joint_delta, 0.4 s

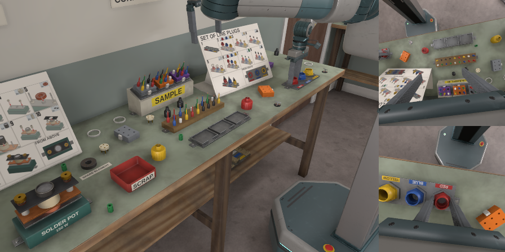R joints 79 31 -114 125 -116 73 -84, 416 -114 29, 0 0 -100, -8 100 0, 49. L joints 99 70 -85 108 104 -100 44, 511 424 334, -5 -11 -99, -8 99 -11, 128. Torso joints 776. Base. Camera -352 1273 651, 64 -57 -52, -66 -75 0

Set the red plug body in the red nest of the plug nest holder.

R501500500501500500501496 L549478461499470485480500 T499
